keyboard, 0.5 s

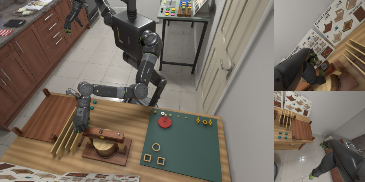R -473 605 1161, 0 100 0, -74 0 -67, 96, tips 15 -12 123, 21 106 124, 4 106 125, -13 107 122, -28 104 102. L -319 801 464, 5 100 -8, 30 6 95, 23, tips 17 -20 107, 16 -73 108, 6 -44 74, -10 -41 65, -21 -39 59. Base. Camera 1042, -3 74 67, 100 4 0

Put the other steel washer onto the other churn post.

L> d77 r28 w18 i1 q11 j1 ring 0 0 1
